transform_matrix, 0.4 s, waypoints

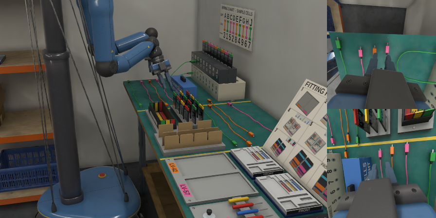R 397 -148 87, 22 -40 -89, -97 -2 -23, 24. L 452 226 77, 9 18 -98, 96 -29 4, 24. Base. Camera -253 -1786 622, 34 87 -35, 93 -36 -1
right matrix: -0.077 -0.973 0.218 0.397 -0.918 -0.016 -0.396 -0.148 0.388 -0.231 -0.892 0.087; gripper: 0.024
left matrix: 0.273 0.958 0.092 0.452 0.942 -0.285 0.177 0.226 0.196 0.039 -0.980 0.077; gripper: 0.024
base: 0.000 0.000 0.000

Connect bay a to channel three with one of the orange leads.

right matrix: -0.216 -0.968 0.130 0.367 -0.879 0.135 -0.457 -0.185 0.425 -0.212 -0.880 0.069
left matrix: 0.143 0.989 0.026 0.431 0.975 -0.145 0.168 0.225 0.170 0.002 -0.985 0.067
